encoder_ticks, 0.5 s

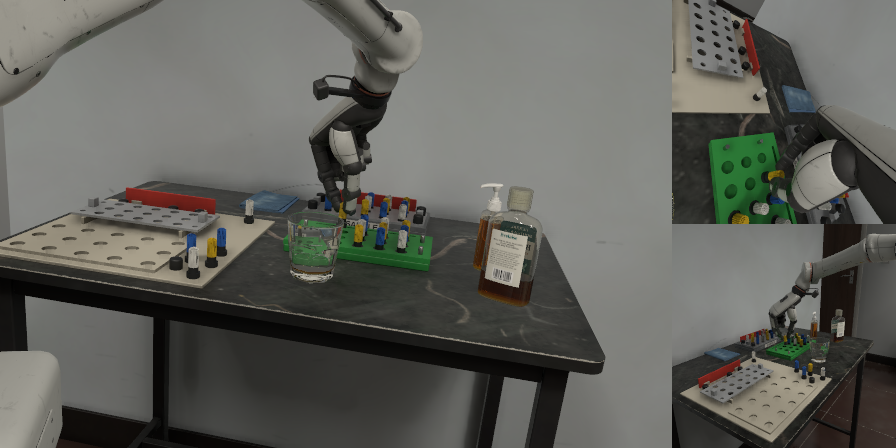R joints 42 58 48 12 64 -95, 711 -466 826, -4 -19 -98, 94 34 -10, 1, tips 21 48 176, 23 80 179, 9 62 99, -14 58 88, -30 57 80. Torso joints 428. Base. Camera -288 -203 1078, 93 -24 -27, -22 -97 9
2520,2703,2598,2179,2772,967,1,21,48,176,23,80,179,9,62,99,-14,58,88,-30,57,80,428,0,0,2048

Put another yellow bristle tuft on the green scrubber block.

2521,2723,2570,2174,2780,968,0,22,51,176,23,77,178,9,62,99,-14,58,89,-29,57,80,428,0,0,2048
